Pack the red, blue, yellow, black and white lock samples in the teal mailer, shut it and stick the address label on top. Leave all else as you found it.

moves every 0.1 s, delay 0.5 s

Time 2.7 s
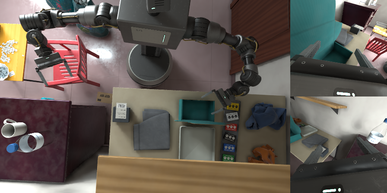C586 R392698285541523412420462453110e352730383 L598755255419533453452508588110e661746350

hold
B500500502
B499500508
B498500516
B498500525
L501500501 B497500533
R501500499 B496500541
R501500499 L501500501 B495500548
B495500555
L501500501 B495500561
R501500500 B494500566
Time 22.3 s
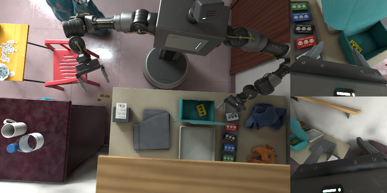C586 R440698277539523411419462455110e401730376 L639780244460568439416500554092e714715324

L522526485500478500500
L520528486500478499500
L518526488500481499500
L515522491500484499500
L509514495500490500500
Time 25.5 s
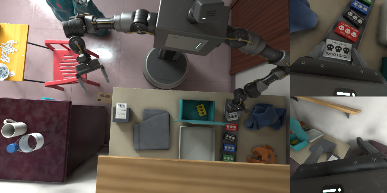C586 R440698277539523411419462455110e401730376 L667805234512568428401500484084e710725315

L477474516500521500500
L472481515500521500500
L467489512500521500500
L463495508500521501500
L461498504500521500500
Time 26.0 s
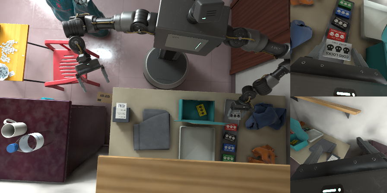C586 R440698277539523411419462455110e401730376 L662788237493568427400500510084e714716325

L460499502500521500500
L460500502500520500500
L460500502500520500500
L460500502500520500500
L459500503500521500500
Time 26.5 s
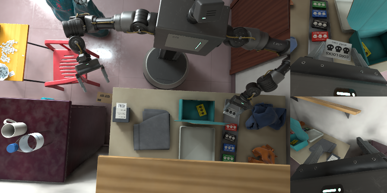C586 R440698277539523411419462455110e401730376 L650780243471568433408500540084e716713329

L460499503500521501500e487507470
L460499503500521500500
L462499503500521500500
L461500503500521500500
L462500503501520500500
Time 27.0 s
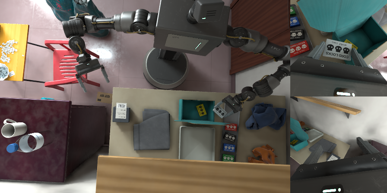C586 R440698277539523411419462455110e401730376 L629780245448568448430501571084e712718318

L467500503500517500500
L474500502500514500500
L485500502
L494500501500503500500
hold
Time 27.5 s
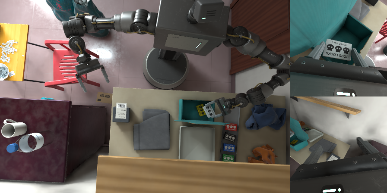C586 R440698277539523411419462455110e401730376 L609780246433568470459500591084e705722303

hold
hold
L492512500500505500500
L484525500500510500500
L476538501500514500500
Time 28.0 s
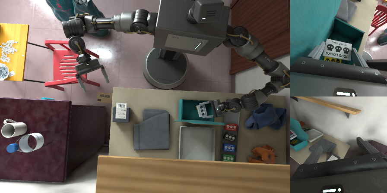C586 R440698277539523411419462455110e401730376 L599780247429568483477500597084e699724293

L474543501500515500500
L474544502500515500500
L477540502500513500500e471518477
L484530501500508500500
L491521500
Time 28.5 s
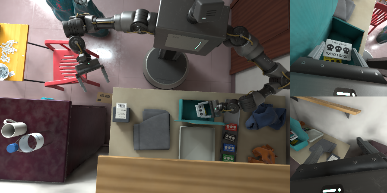C586 R440698277539523411419462455110e401730376 L596784247428568488483500599084e696726291

L497510500
L500504500500500500510
hold
hold
hold
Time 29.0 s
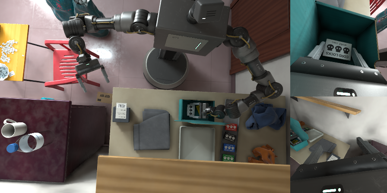C586 R440698277539523411419462455110e401730376 L584804247427568504506500600084e684736280

hold
hold
L505486500499497500500
L511472500499494500500
L520461499499488500500
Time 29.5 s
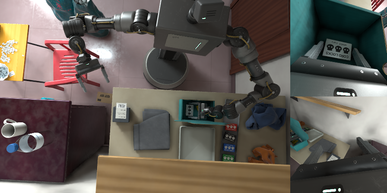C586 R440698277539523411419462455110e401730376 L584806247427568505506500600094e682737279

L526460498500484501500
L530461497500481501500
L532465496500480501500
L536472496500480501500
L541480497500480501500
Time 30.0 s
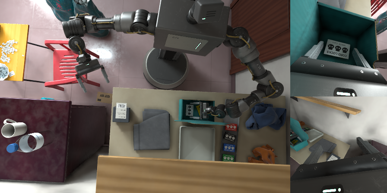C586 R440698277539523411419462455110e401730376 L586800247427568500501501600094e685735281

L547490497499480500500
L550497497499480500500
L552500497499480501500
L553500497500480501500
L553500497500480501500
